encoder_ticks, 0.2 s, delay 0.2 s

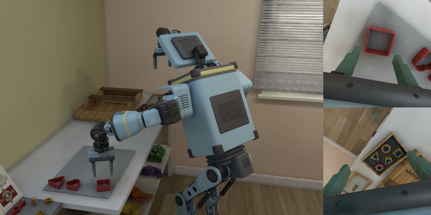R joints 145 3 -71 73 -67 116 -100, 431 20 411, 0 0 -100, 0 100 0, 110. L joints 101 144 -96 101 101 -72 -75, 6 701 80, 0 0 -100, 48 88 0, 64. Torso joints 399. Base. Camera -1098 1235 841, 74 -58 -35, -62 -79 1
3702,2085,1236,2877,1289,3363,906,110,3194,3688,951,3196,3196,1230,1198,64,399,0,0,2048

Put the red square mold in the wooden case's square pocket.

3702,2085,1236,2877,1289,3363,906,110,3207,3678,918,3169,3185,1251,1192,64,399,0,0,2048
